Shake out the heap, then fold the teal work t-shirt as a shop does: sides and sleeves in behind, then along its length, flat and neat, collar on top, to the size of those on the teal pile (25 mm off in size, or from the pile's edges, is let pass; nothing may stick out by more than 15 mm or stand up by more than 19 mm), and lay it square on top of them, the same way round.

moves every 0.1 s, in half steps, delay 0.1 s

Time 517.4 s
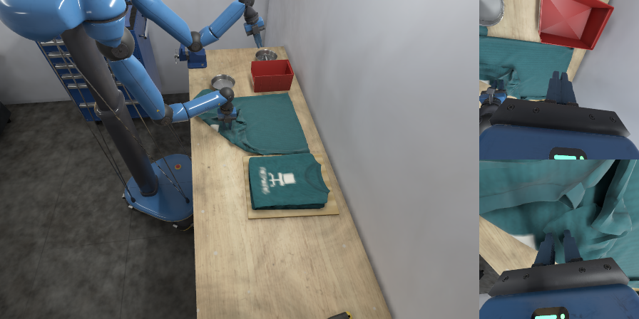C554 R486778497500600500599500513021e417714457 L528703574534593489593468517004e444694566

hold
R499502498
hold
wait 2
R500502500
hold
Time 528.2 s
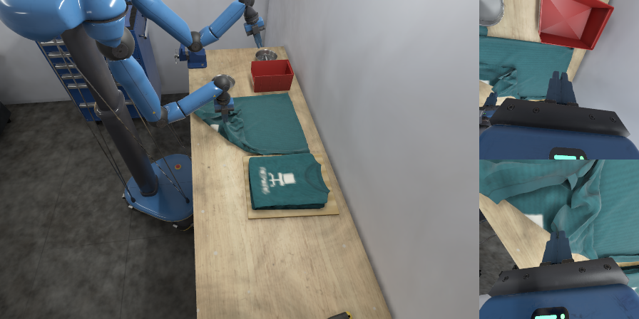C554 R484757492506600501599494514004e413715454 L528703574534593489593468517004e444694566

R489454472501500493500
R487462469501500493500
R488474466500500491500
R486482462500500491500
R483486457501500493500
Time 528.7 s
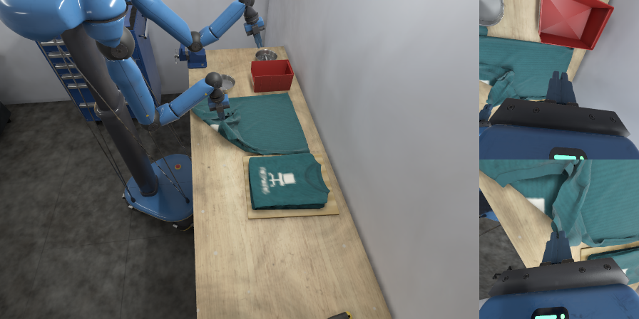C554 R480747484514599502598486514004e406716450 L528703574534593489593468517004e444694566

R483488451501500493500
R481492447501500493500
R479492443499500494500
R480492441498500492500
R484494439500500491500
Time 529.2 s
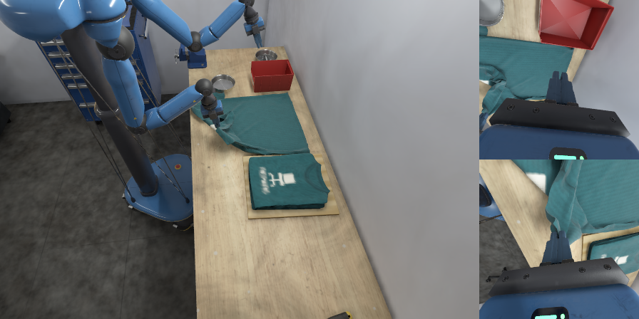C554 R475744469521598503597479514004e394716445 L528703574534593489593468517004e444694566

R485496438501502493500
R489496441501502493500
R493500444501500497500
R494504447503500501500
R497510448504500503500
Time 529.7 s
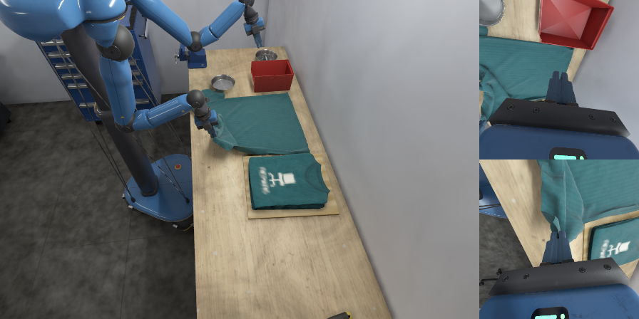C554 R472743453526597505596474513004e382714445 L528703574534593489593468517004e444694566

R498516450504500507500
R498522450504500509500
R498526450504500507500
R499530447504500507500
R500534449505498506500
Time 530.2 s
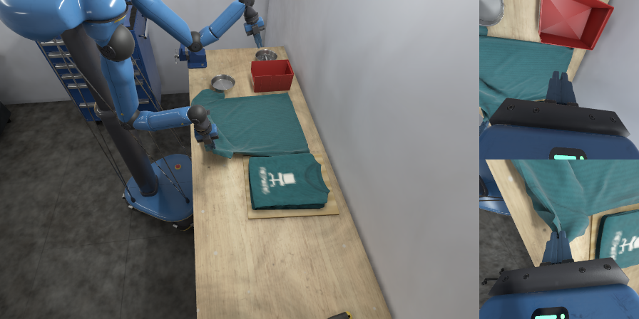C554 R472749439520598510597479512004e385714450 L528703574534593489593468517004e444694566

R500536451506500508500
R499538452504500509500
R501536453504500507500
R502534454504500507500
R503534456503498510500
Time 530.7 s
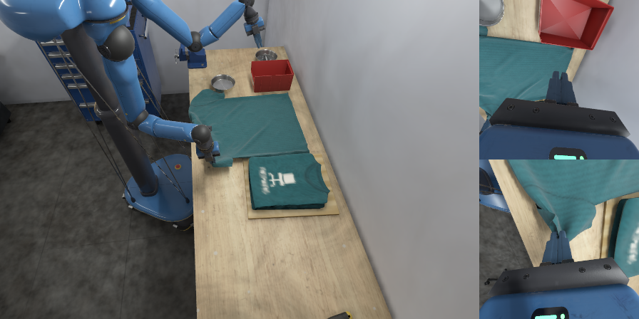C554 R472759425513598515598485511004e392715451 L528703574534593489593468517004e444694566

R501536457503498510500
R502538459503500510500
R504538458503498510500
R505538460503498510500
R504540462503500510500
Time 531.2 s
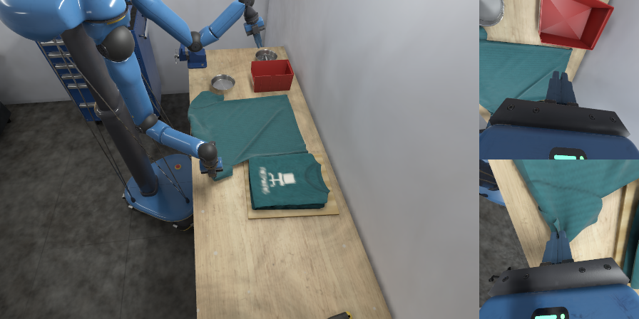C554 R473770414503598519599494513004e402716446 L528703574534593489593468517004e444694566

R503534470503498510500
R500524478501498506500
R499510489499500503500
hold
R500498500
